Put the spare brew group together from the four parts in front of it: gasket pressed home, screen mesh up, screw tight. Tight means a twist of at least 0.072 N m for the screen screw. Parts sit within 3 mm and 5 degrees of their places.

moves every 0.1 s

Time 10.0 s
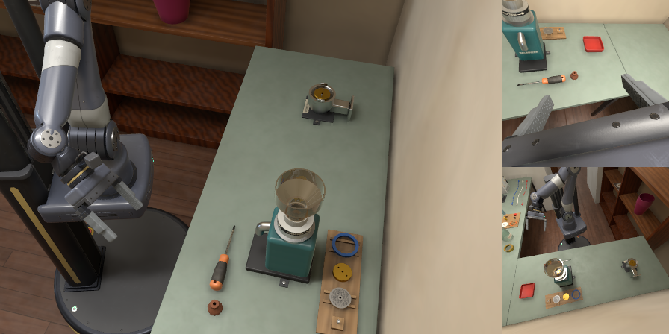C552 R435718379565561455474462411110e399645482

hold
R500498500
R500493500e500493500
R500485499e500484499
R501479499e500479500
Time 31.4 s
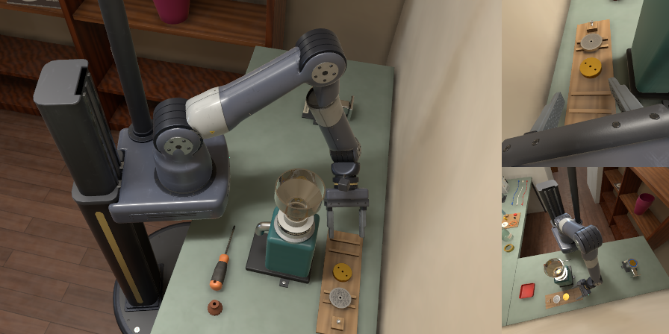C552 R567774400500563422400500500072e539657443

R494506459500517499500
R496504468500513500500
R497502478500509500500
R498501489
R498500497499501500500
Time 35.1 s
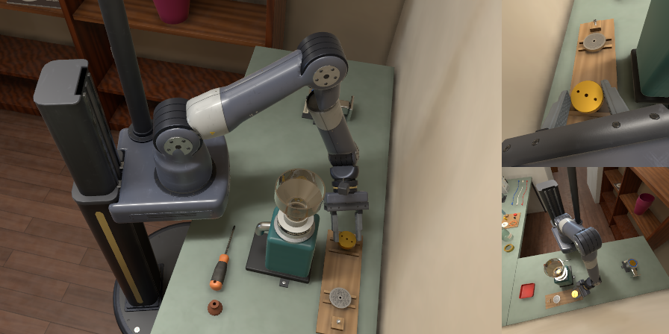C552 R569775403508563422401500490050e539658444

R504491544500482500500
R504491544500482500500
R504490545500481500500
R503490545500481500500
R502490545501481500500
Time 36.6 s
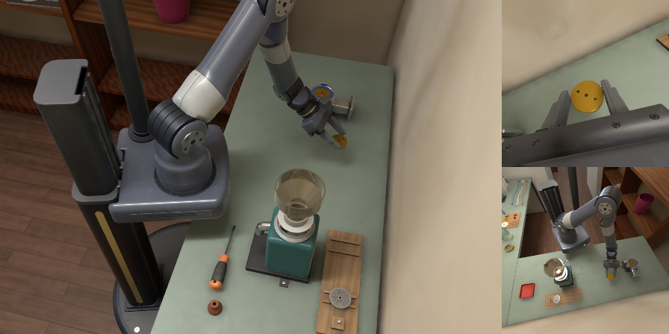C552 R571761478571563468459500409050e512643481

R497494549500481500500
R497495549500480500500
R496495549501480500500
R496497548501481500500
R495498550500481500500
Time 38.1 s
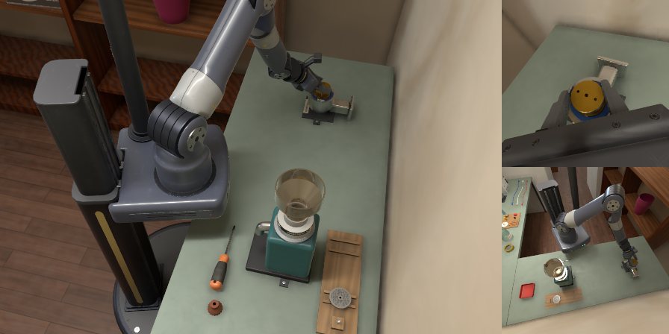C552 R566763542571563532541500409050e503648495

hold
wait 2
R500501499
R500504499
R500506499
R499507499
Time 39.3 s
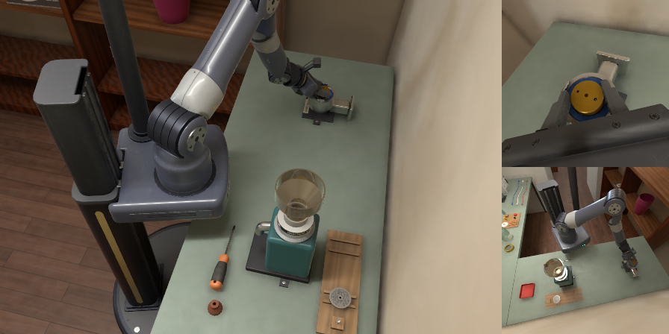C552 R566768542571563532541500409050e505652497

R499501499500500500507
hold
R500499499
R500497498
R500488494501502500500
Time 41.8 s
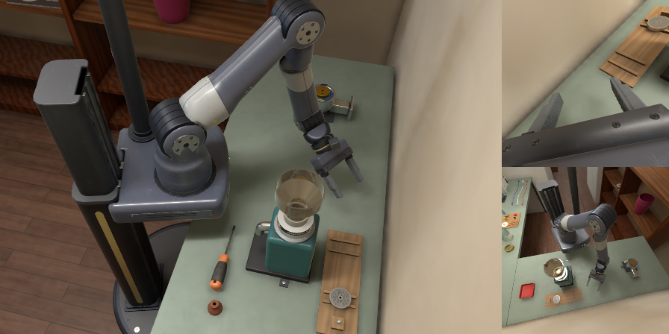C552 R574766437552560439424500434077e527648466

R499505449500519499500
R498505450500518499500
R498505450499518500500
R498506449499519500500
R497506451499519500500
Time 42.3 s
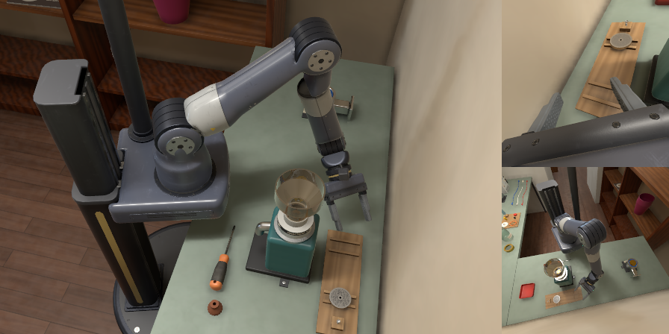C552 R573770407525559423405500469077e535653450

R494505451499518500500
R492506452499518499500
R490506452499519499500
R488506453499519500500
R484506453500518500500
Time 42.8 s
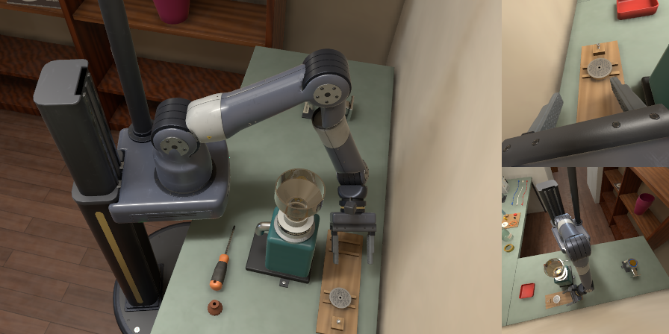C552 R568774380497558418400500504077e540659432

R481506456500517500500
R482504467499513500500
R486502478499509500500
R492500489
R497500496
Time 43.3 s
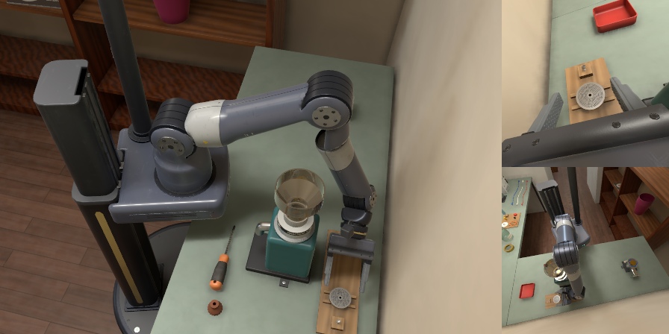C552 R561776367482557420402500522077e541663420

R499500500500500500500
hold
R499500499500500500489
R498505496
R498511492
R498515492
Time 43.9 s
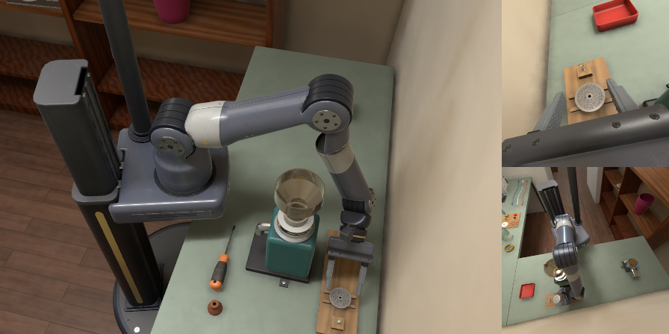C552 R561778365482557420402500522066e541665418

R498515493
R498512496
R498509499
R499505500
hold
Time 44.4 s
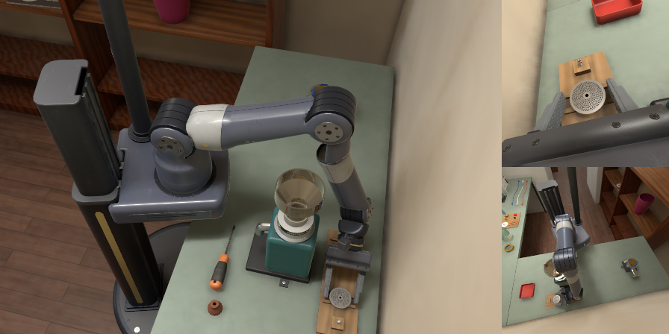C552 R560785363482557420402500522066e543671416

hold
R499499500500500500485
hold
hold
hold
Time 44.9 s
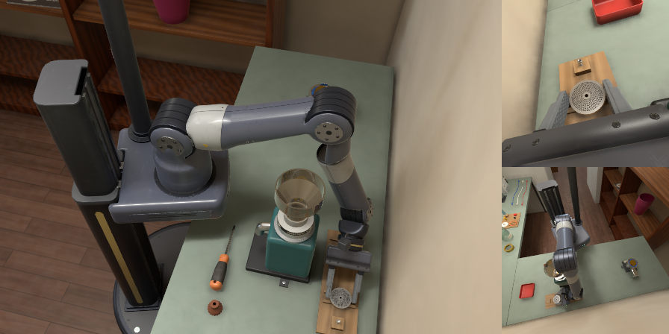C552 R560785363482557420402499522055e543671416

hold
R499493500
R499487500
R499485500
R499487500
R499492500
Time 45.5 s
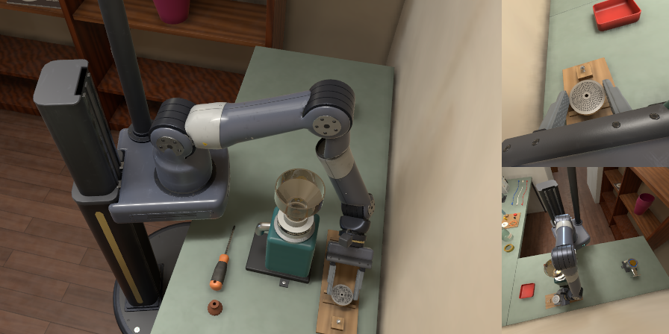C552 R560779363482557420402500522055e541666417

hold
hold
R505497512500496499500
R511495525500491499500
R514493538500486500500
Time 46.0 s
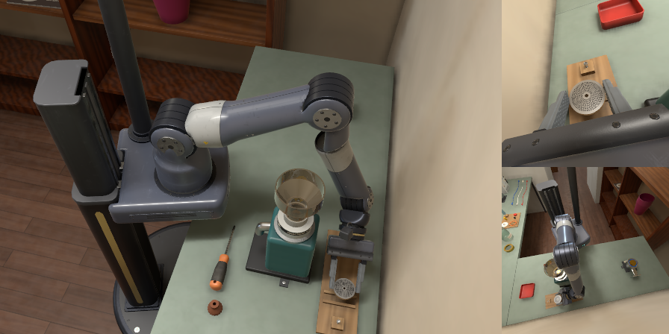C552 R563777368488557419401500515055e541664421

R515492546500483500500
R513491550500482500500
R511491551500482500500
R508491550500482500500
R506491549500481500500
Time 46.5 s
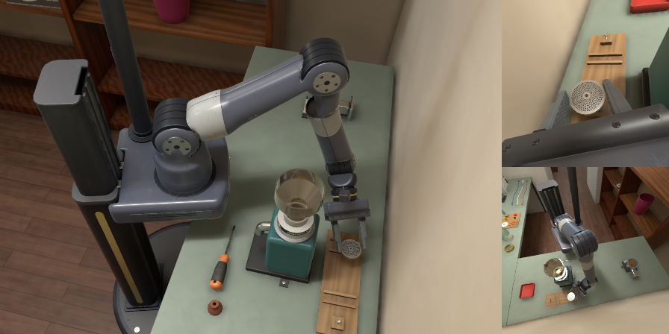C552 R570773395515557419402500482055e539657441

R504491549501481500500
R502492551501481500500
R500492551500482500500
R499491550500482500500
R499491550500481500500
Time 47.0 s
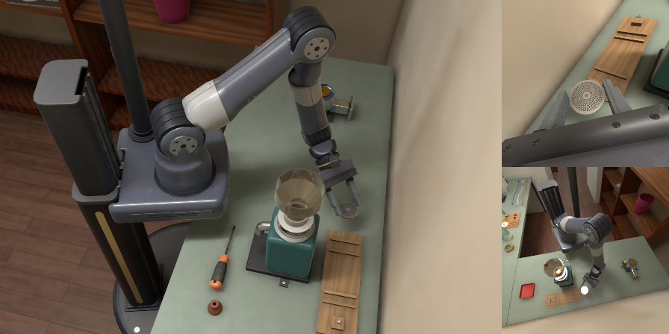C552 R571769421540557428413500451055e531651460

R498492551500481500500
R497492553500482500500
R497492553501482500500
R497492553501481500500
R497492553500481500500
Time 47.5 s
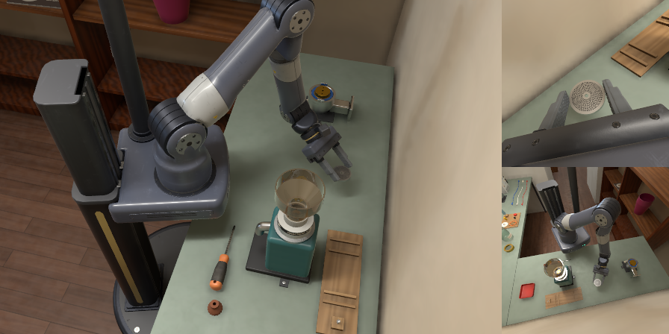C552 R570765450562557446435500424055e521647475

R497492555500481500500
R498493555500481500500
R498493555501481500500
R497494554501481500500
R497495555500481500500
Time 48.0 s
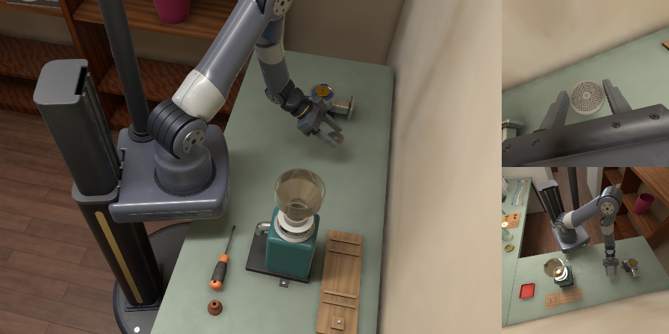C552 R569761484578557474469500405055e510644485

R498496554500481500500
R498496555501481500500
R497498554501481500500
R497500556500481500500
R497502555500481500500
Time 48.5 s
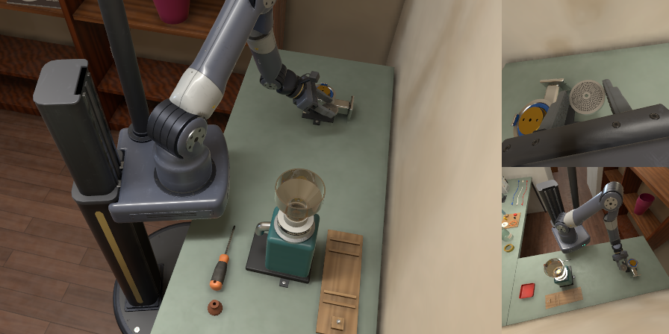C552 R568760514582557503504499400055e503645492

R497504554501481500500
R497505551501482500500
R497506541500486500500
R498505528500490500500
R498503517501493500500
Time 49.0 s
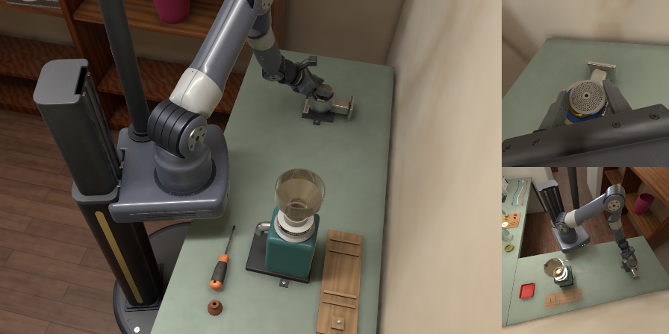C552 R566763539578557526532499405055e502650497

R499501509
R499500503500499500500
hold
hold
hold
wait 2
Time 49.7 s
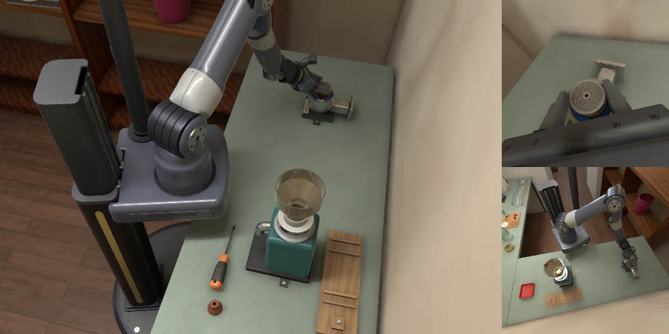C552 R566763542577557528535500406055e502651498

R501499498
hold
hold
hold
R499501500
R499504500
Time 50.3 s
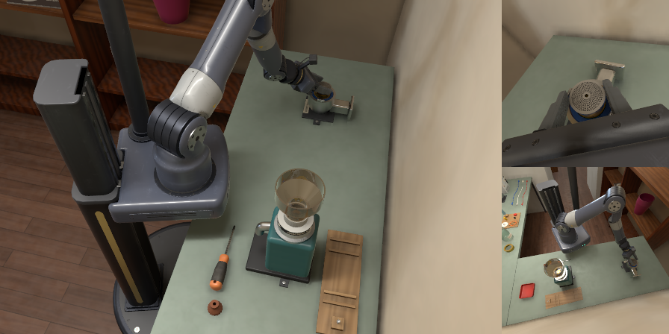C552 R566763541577557528535500406055e502651498

R499506500
R500506499
R500505499
R500505499
R499503499
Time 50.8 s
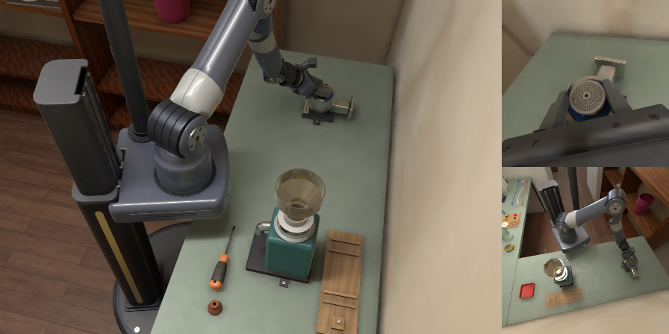C552 R566767542577557528535500406055e503654499

hold
hold
R499500499500500501510
R499500499500500501507
R500499499
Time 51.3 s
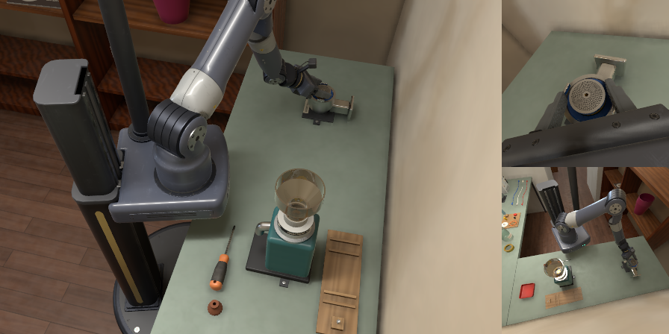C552 R566767542577558528535500406062e503654499

hold
R500497498
R500489494500499500500
R501481487498498502500
R503482471495497505500
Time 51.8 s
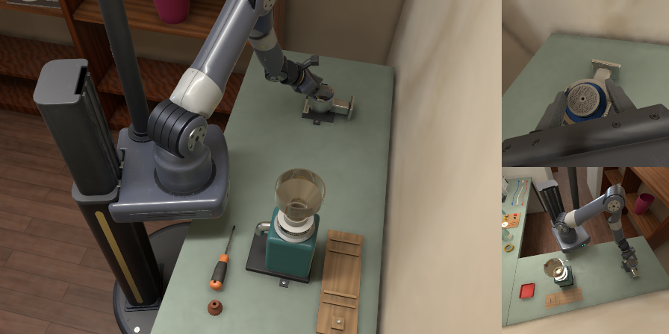C552 R567762538575560528537498407062e503650496

R505489455492495508468
R506493447490494509500
R506494445489493509500
R505495446490493509500
R504496446491493509500
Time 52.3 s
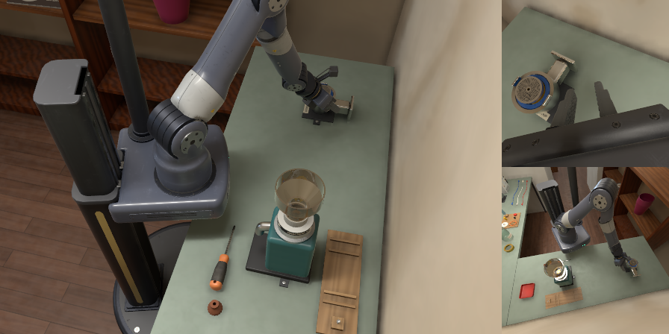C552 R570759509560576524549489414030e508636477

R504496446491493509500
R505496446492492509500
R505496445493492509500
R504497445493492508500
R503497445493491508500
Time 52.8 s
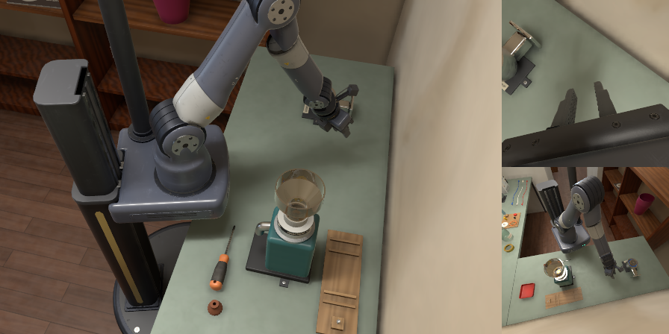C552 R573757480543588520564486424030e511629457

R503498444494490508500
R503498445495490507500
R502498445495490507500
R501497446496490507500
R501497446496490507500
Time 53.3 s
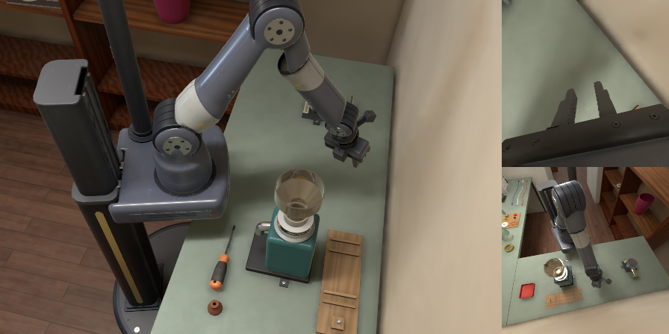C552 R574755450527594519579490439030e513627439

R500499446496489506500
R498500446496488506500
R497500446497488505500
R496501446497489505500
R494502446496489504500
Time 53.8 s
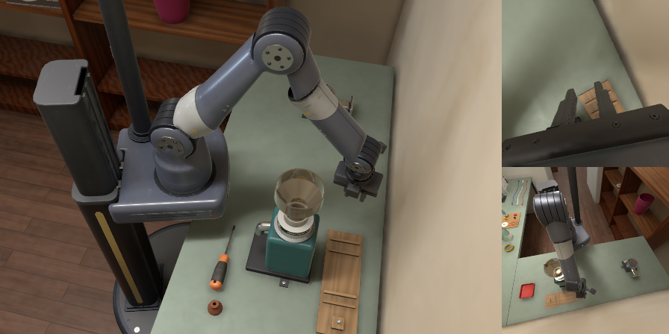C552 R573756421513598517591496458030e515630423

R493504447496488504500
R491505447497488504500
R490506448497489503500
R488508448496489502500
R487510448496489502500
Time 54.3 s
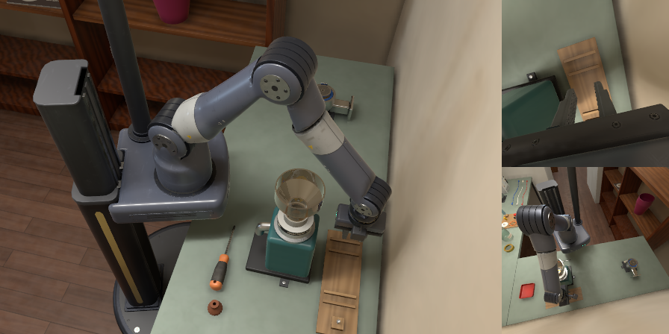C552 R568759391504599513598499480030e517635409

R487512449496489501500
R486514449496488501500
R486516450496488501500
R486518452495489500500
R486520452495489500500
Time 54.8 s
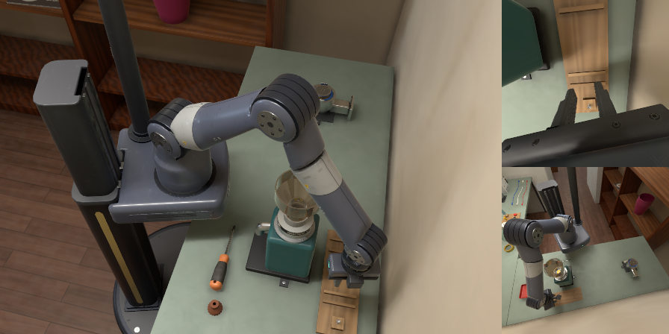C552 R560768364500600506600500502030e517643394

R487520455495489500500
R490517464496491499500
R494512475497494499500
R497507486498496500500
R498503493
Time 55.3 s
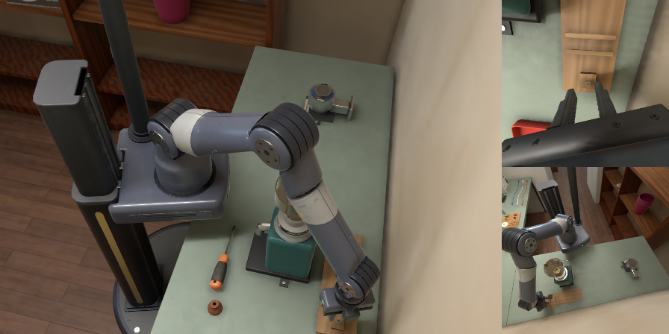C552 R557776349500600501599500515030e516651384

R499501497499499500500
R499500500
hold
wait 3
R499499501
R499500502
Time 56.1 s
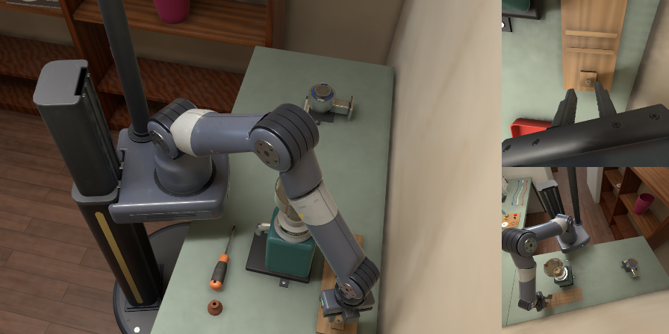C552 R556776348500600500599500515030e516651384

hold
hold
hold
R502509500500500500489
R504518500
R503519500
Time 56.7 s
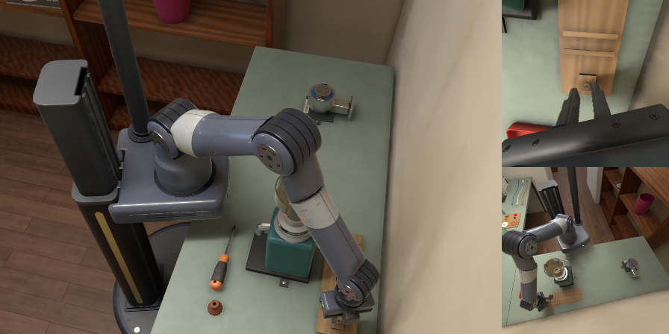C552 R557779349500600501599500515021e518654383

R501514500
R499508500
hold
hold
R500499501500500500481
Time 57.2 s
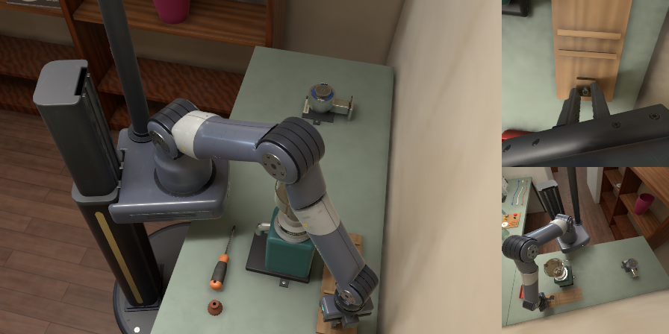C552 R557784348500600500599500515019e519657382

hold
hold
R499499500
R499497500
R499491500
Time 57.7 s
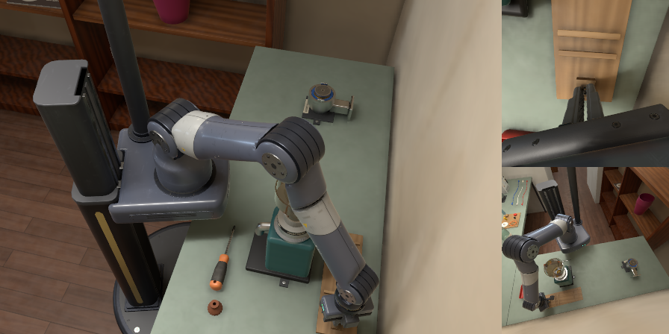C552 R558784349500600501599500515008e519657382

R499484501
R499481501
R499483500
R499490500
hold
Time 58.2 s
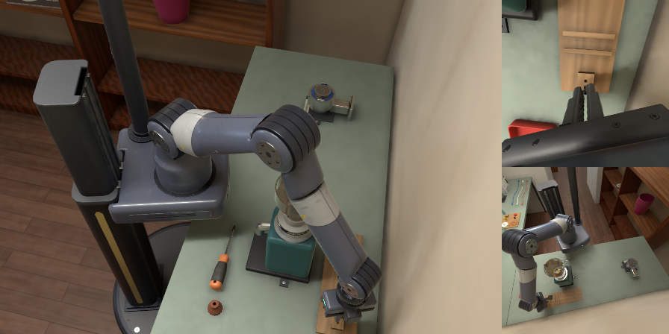C552 R557776348500600500599500515008e517652384

R500499501
hold
R500498502
R501493510500496499500
R503487521500491499500
R505481533500486500500
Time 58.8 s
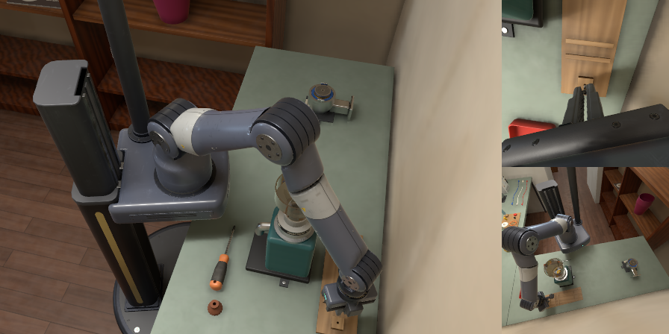C552 R558773353501600500598499521008e517648387

R507479540500482500500
R508479542500481500500
R509480542500481500500
R509482542500481500500
R508485541501482500500
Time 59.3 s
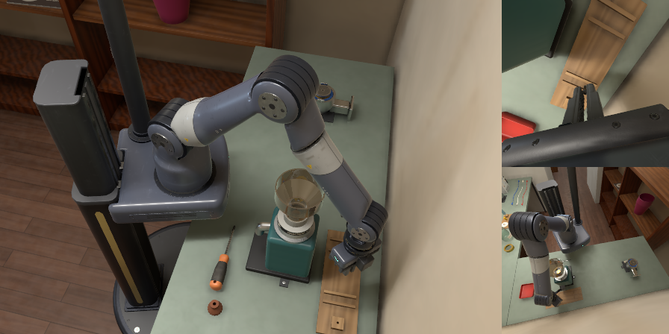C552 R563763375500600500584500554008e517638402

R507486541501482500500
R507488540500481500500
R506490541500481500500
R506491540501481500500
R505492540501481500500
